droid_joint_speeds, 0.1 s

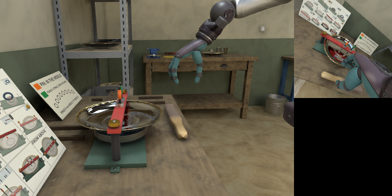R joints 24 16 31 94 -18 38 22, 586 26 1007, -2 6 -100, 99 -12 -3, 53, tips 15 14 124, 21 81 125, 4 83 125, -12 82 122, -28 83 109. Torso joints 569. Base. Camera 754 723 1147, -4 -96 -28, -100 5 -1

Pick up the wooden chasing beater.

[-0.57, 0.07, -0.43, -0.12, -0.56, 0.52, 1.62, 0.51, 0.000, 0.027, 0.000, 0.000, -0.011, 0.000, 0.001, -0.023, 0.000, 0.000, 0.000, 0.000, 0.000, 0.000, 0.000, 0.000, 0.000, 0.000, 0.00]
